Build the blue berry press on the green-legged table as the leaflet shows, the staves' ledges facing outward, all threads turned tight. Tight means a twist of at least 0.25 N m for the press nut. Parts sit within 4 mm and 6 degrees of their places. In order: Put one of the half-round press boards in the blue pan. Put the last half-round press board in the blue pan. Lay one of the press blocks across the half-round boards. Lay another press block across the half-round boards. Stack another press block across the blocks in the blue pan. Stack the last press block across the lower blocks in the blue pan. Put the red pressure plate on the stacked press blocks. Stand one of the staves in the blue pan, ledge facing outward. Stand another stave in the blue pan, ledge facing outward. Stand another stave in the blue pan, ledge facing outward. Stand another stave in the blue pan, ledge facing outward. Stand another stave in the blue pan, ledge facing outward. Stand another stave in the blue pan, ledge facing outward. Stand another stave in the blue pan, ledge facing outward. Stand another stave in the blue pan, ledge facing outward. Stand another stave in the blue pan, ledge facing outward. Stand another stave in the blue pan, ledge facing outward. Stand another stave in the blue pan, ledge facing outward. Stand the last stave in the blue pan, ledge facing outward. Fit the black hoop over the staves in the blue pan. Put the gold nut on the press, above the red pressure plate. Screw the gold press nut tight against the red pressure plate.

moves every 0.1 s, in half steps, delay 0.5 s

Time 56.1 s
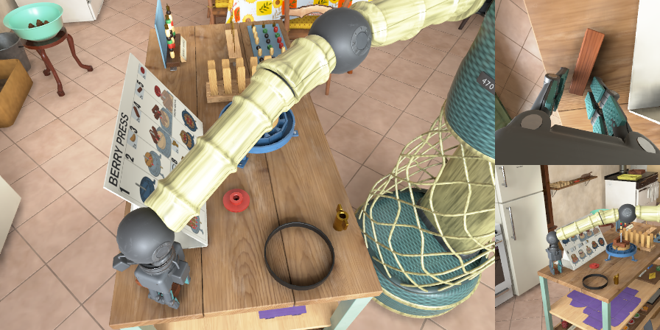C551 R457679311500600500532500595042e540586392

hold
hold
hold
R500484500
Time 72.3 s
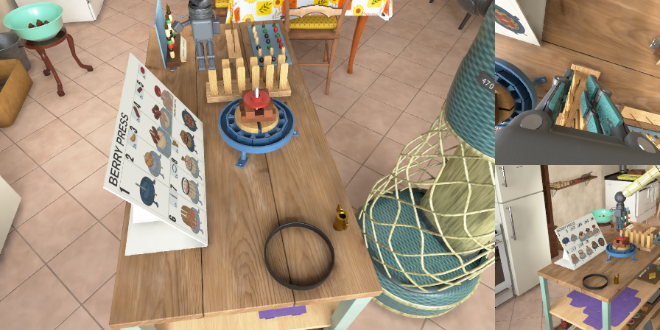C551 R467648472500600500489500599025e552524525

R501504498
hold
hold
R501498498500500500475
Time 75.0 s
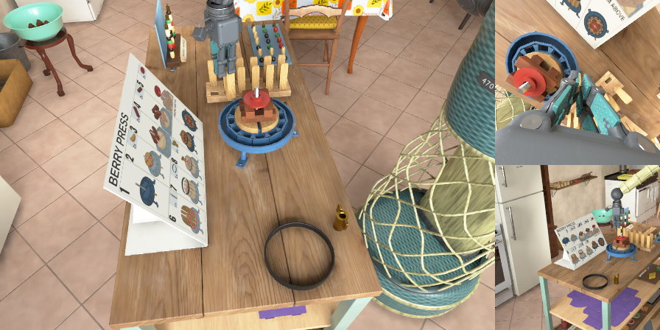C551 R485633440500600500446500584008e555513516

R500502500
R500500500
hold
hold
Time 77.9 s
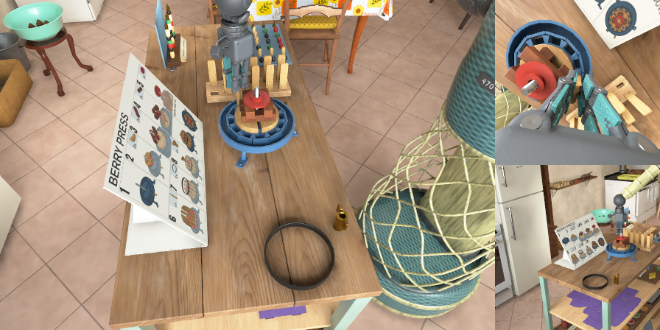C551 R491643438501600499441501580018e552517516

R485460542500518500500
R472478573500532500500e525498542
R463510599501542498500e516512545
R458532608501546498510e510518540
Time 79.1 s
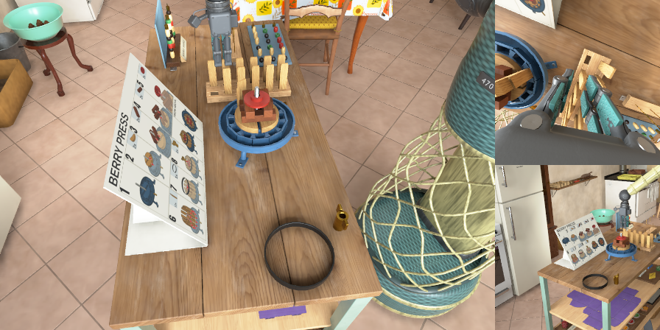C551 R479643470501600499485501599025e559519530

hold
hold
hold
hold
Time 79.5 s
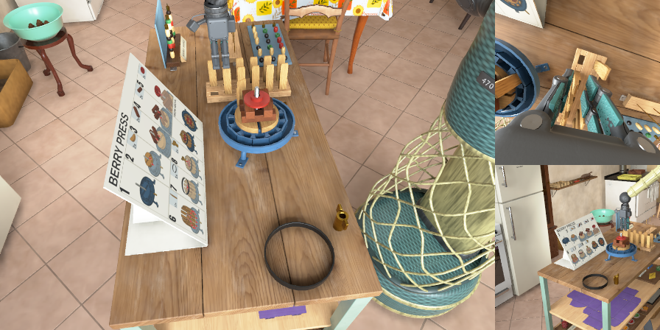C551 R478648473501600500488500599025e557521530

hold
hold
R501512498
R501524498
R501530498
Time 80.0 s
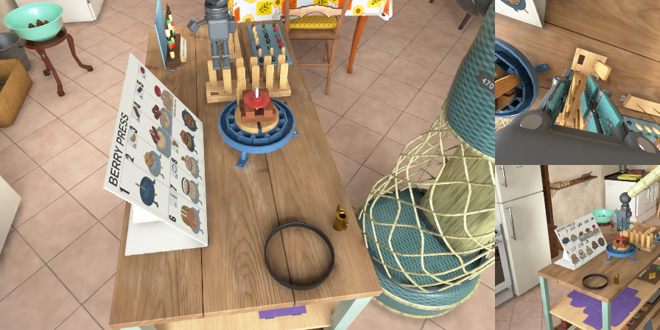C551 R478648473501600500488500599025e557521530

R501526498
R501518498
R501510498e496508502
Re499506504
R500500500
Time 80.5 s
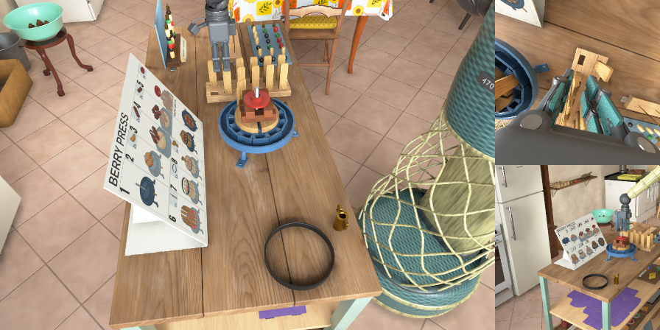C551 R478651472501600500488500599025e556521529

hold
R501500498500500500475
hold
hold
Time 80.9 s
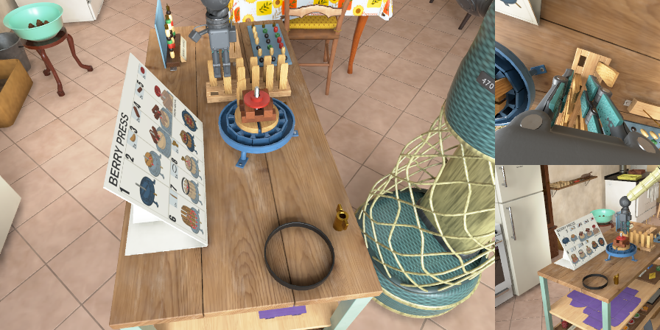C551 R478655472501600500488500599025e554523528

R500498500
hold
hold
hold
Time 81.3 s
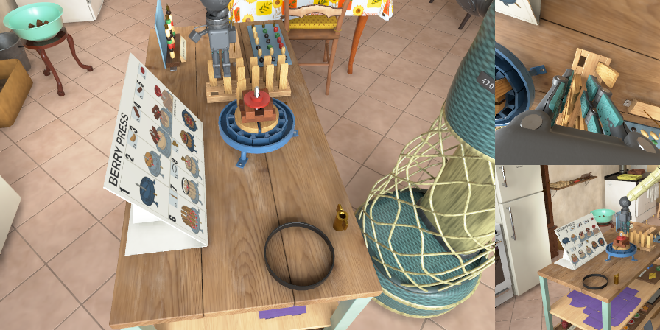C551 R478656472501600500488500599024e554524528

R501484498
R498468493500498500500
R479454472500486500500
R460450448502472501500e484502476
R445456422502458501500
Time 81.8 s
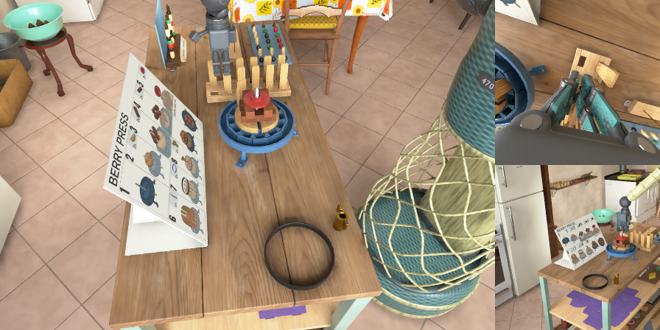C551 R478656473501600500488500599008e554524528

R446464406500446500500
R462464397500438500500
R489460393499432502500e472508455
R532460404499434502500e491498479
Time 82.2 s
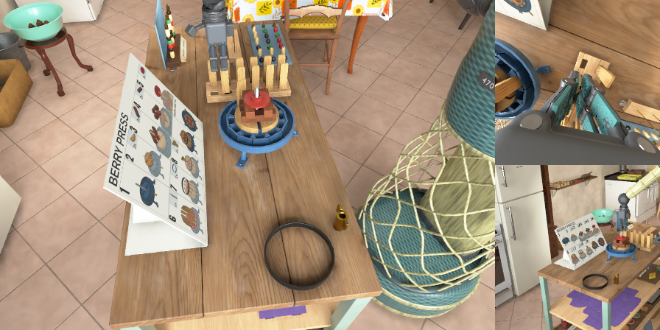C551 R475648469501600500481500598008e554522528

R569466422498440499500e510484498
R587470440498448499500e518478507
R586476452498456499500e519480511
R564490468500470500500e512488508
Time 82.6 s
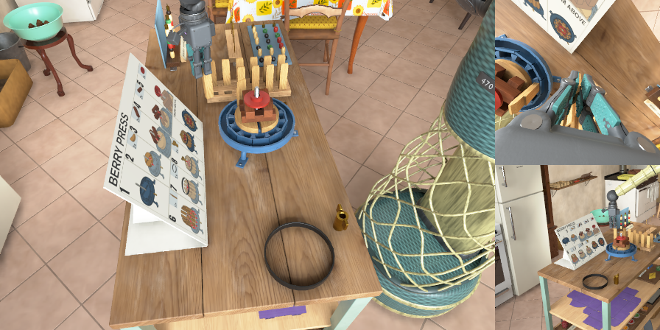C551 R465640449501600501443500582008e547524517

R541502480501482498500
R519512490500492497500
R505514497
R502510501
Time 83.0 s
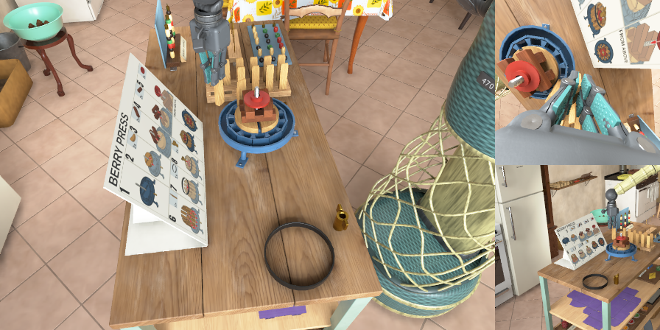C551 R479633433500600500414500551008e547521514

R502506501
hold
hold
hold
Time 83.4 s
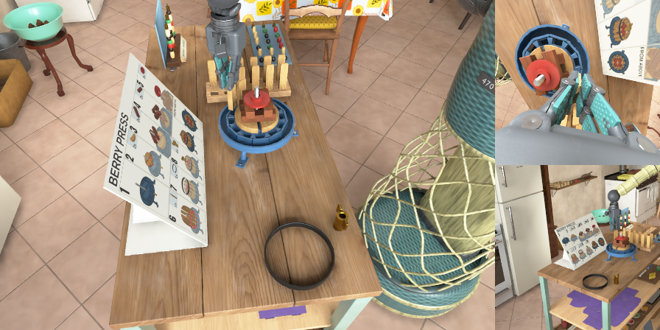C551 R486634429501600501408501540008e549520514

R500500500
R500504500
R503508500
R503510500498500499500
R500510500
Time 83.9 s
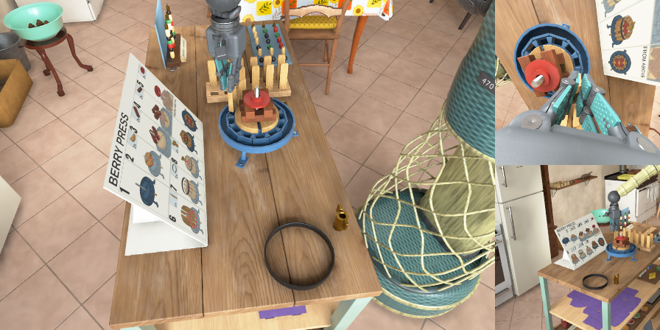C551 R486635429501600500408501540008e548520514

R500510500
R501512498
R503512500
R501510498
R501510498
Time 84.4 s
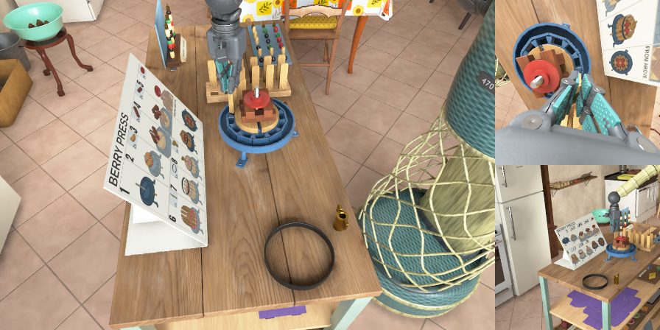C551 R487637429502600500408501540008e548521514

R501510498
R501510498
R501510498
R500510500e496510505
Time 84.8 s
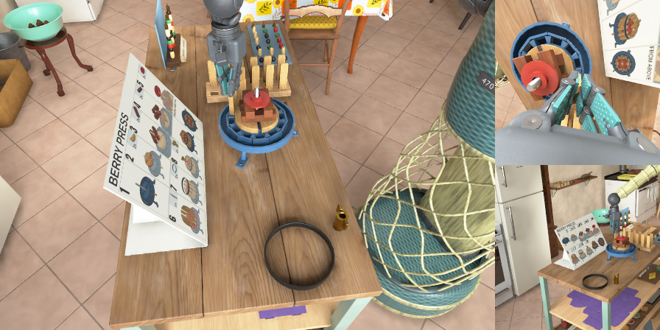C551 R487639429502600500408502540008e547522514

R500506500
hold
hold
R500500500
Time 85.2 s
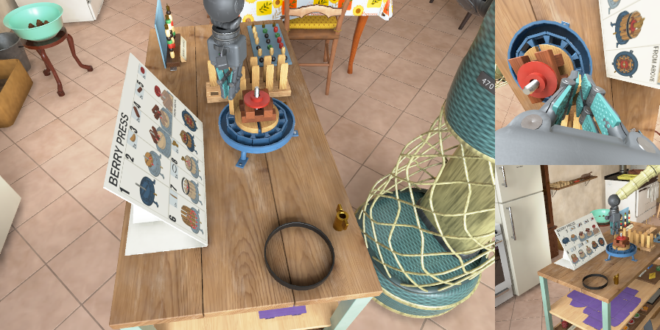C551 R487642429502600500408502540008e546523513

hold
hold
hold
R501500498500500500510
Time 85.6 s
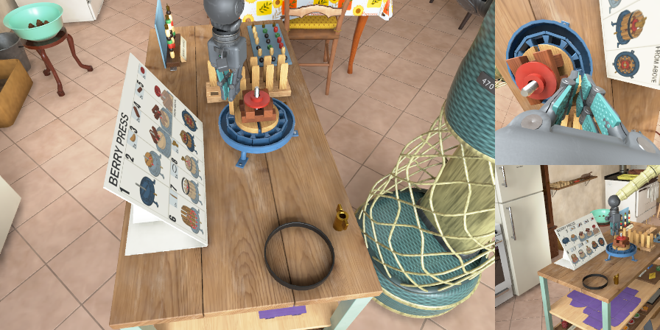C551 R487643429502600500408502540008e546524514

R501500498500500500507
hold
hold
R500494500
R500480500
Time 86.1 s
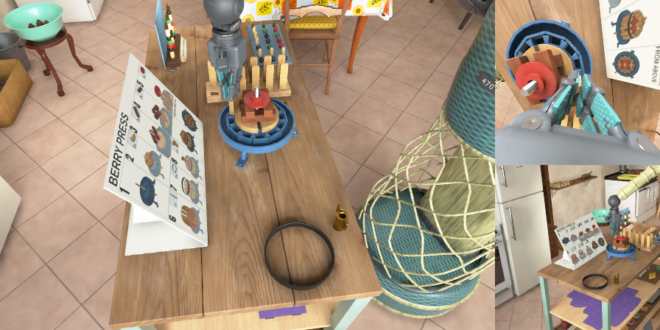C551 R487643429502600500408502540008e546524514

R500462506500504500500
R503440524502518501500
R504444554502536501500e542474543
R506482586499558502500
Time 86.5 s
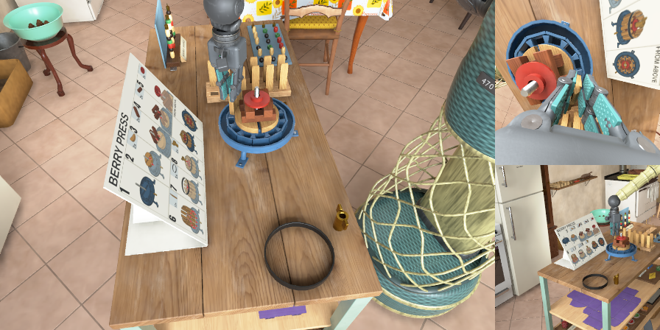C551 R487643429502600499408502540015e546524514

R505524612500574500510
R504538619500580500500e540494555
R505536615503578500500e538496551
R509532607503572500500e534494540
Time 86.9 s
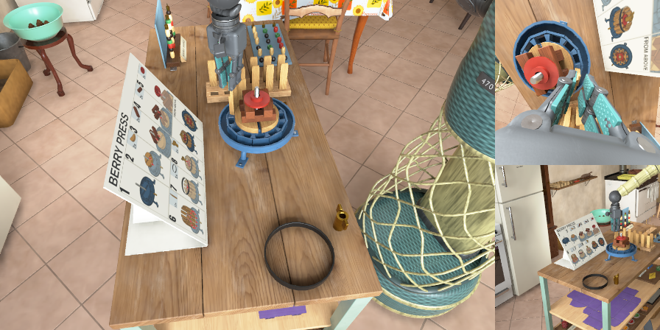C551 R487633433501600500412501548015e550520516

R504530590502562501500e528494529
R503532561503542500500e511500515
R502532531503522500500e499504502
R501524508e494504495
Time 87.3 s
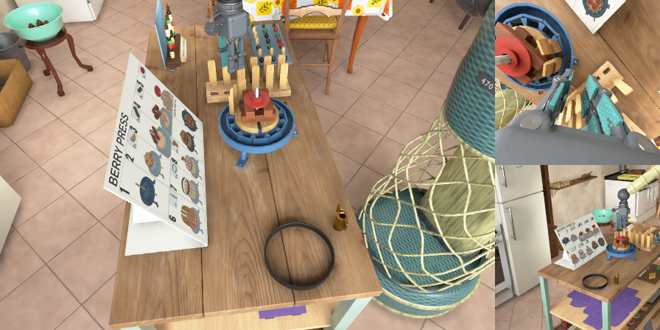C551 R488638456501600499450501587025e559517529

R502514501e494502495
R501506498
R501504498
hold
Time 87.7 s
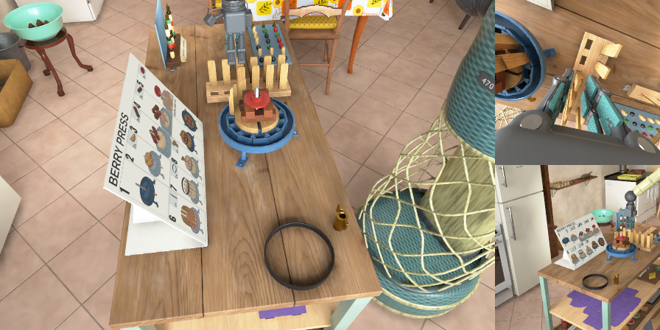C551 R489645473500600500487500599025e565517536

hold
hold
R501512498
R501524498
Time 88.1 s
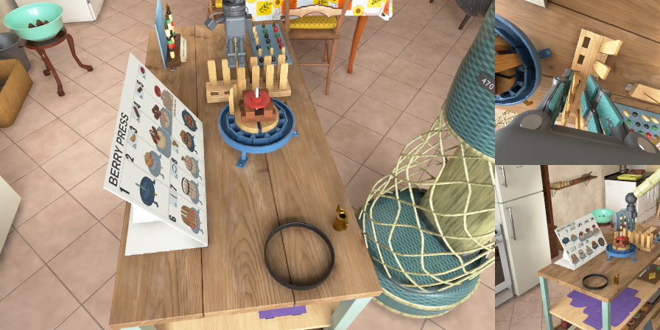C551 R489648474500600500489500599025e564518535

R500530500498500499500
R498528499
R501520498
R501510498
R501504498
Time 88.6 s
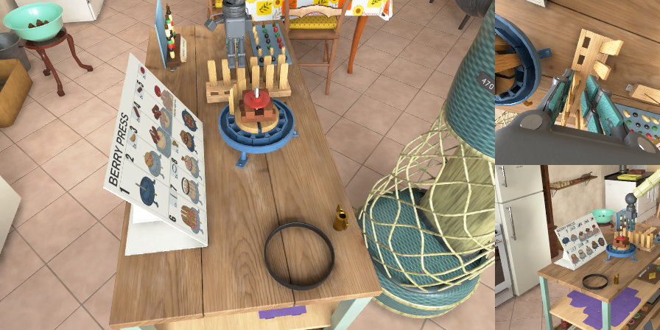C551 R489649474500600500489500599025e563518535

hold
hold
R500498500500500500475
R501498498
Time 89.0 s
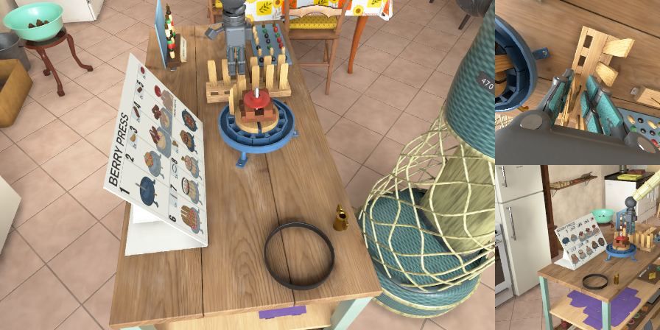C551 R489655474501600500489500599025e560521534

hold
hold
hold
hold
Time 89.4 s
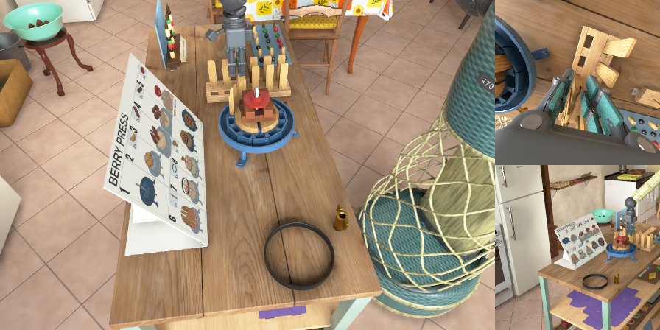C551 R489656474501600500489500599025e560521534

R501482498e508496506
R501462496502496501500e516488509
R500430482502484501500e522480508
R501408462500470500500e523478504
R500402435501448498500e511482493
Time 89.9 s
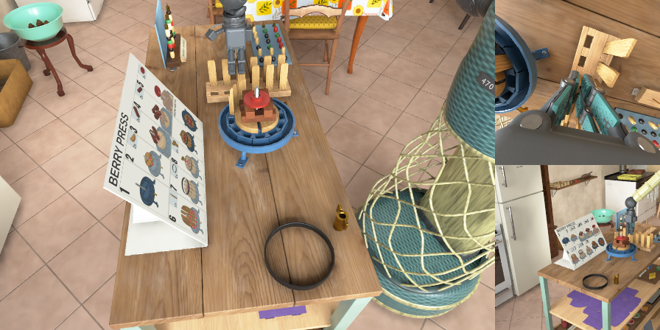C551 R489655474501600500489501599008e560521534

R499410415501432498500
R495412407500424500500
R497412405498422499500e486494473
R499412405498422499500e481498470
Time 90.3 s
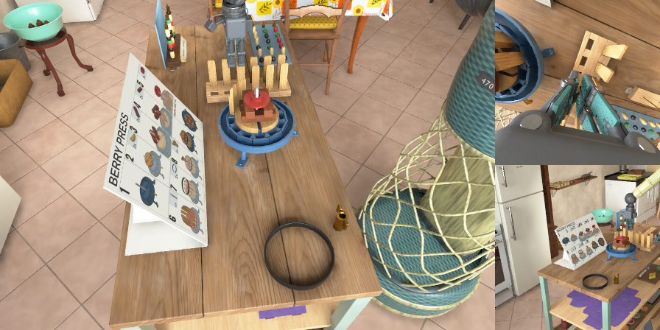C551 R489645471500600500480500598008e563519535

R499414405500422500500e480494465
R497414405500422500500e478492458
R498422407498422499500e475496455
R498454409498426499500e468504452
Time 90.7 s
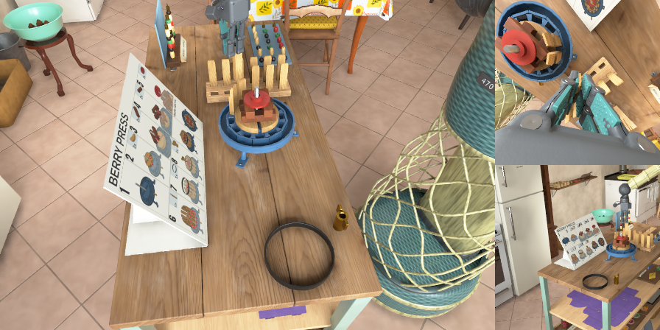C551 R488625454500600500435500576008e564514532

R498500419500434500500e461514453
R497556451500460500500e462526468
R499596483498486499500e466534484
R500612500497498500500e468538494
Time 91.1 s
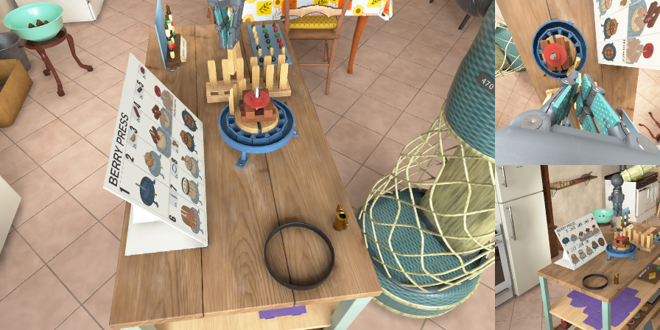C551 R488606433501600501404501528008e560513524

R500608503e470536493
R500586500e475530492
R500560500e482522493
R502534501
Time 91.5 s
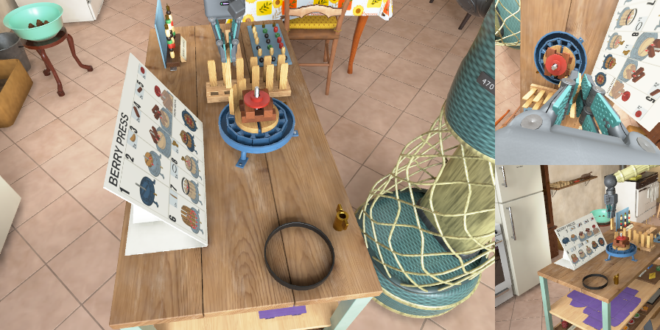C551 R487610420501600501401501489008e552515514

R502520501
R501510498
R501506498
hold
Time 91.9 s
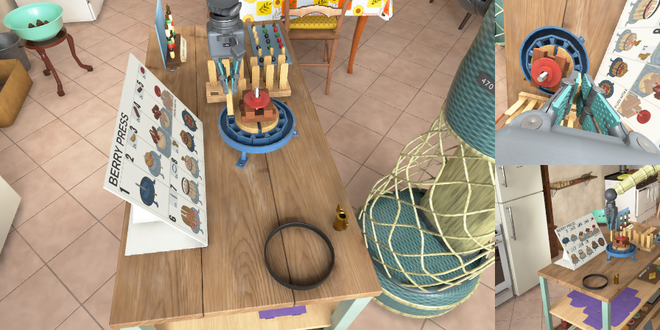C551 R487631420501600500401501489008e546523512

hold
hold
R500502500
R500504500501500498500
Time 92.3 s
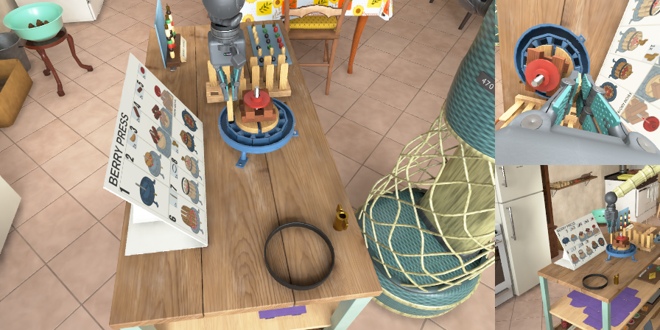C551 R487635420501600500401501489008e544525511

R500508500
R500510500
R500510500
R503510500
R503510500
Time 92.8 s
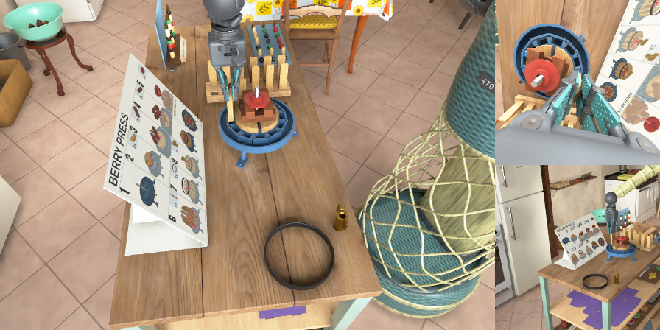C551 R487635420501600500401501489008e544525511

R501510498
R501510498
R500510500
R500510500
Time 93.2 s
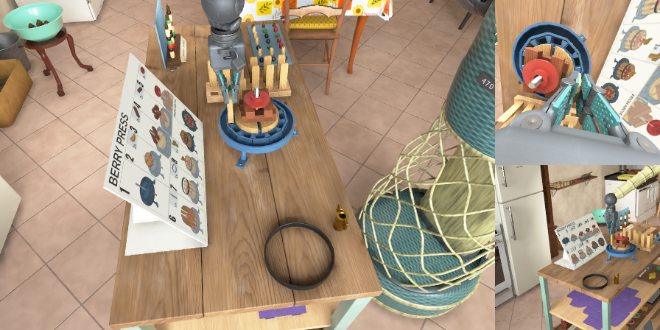C551 R487637420502600500401502489008e543525511

R500510500
R500510500
R501510498
R501506498
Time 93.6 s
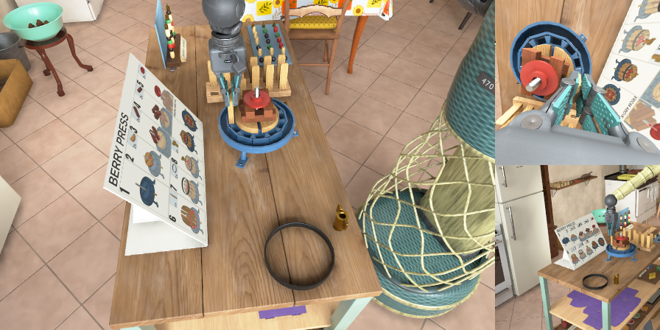C551 R487640420502600500401502489008e543526510

hold
hold
R500500500500500500500
hold
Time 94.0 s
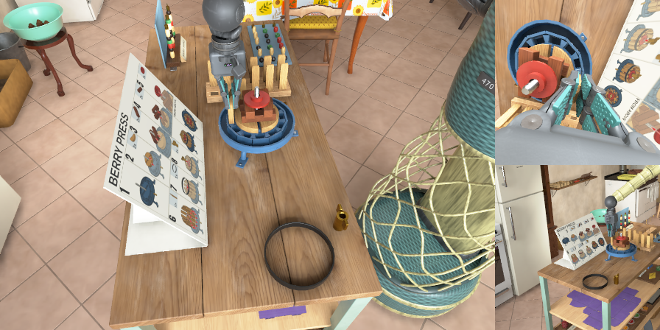C551 R487642420502600500401502489008e542527510

hold
hold
R501500498500500500510
R501500498500500500507
hold
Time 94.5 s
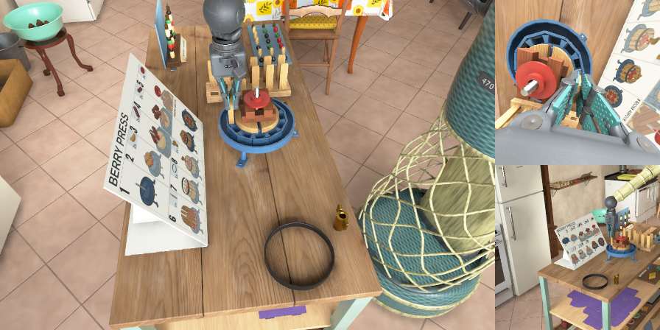C551 R487642420502600501401502489008e542527509

hold
R500494500
R500480500
R502460507498506499500
R508434525500522500500
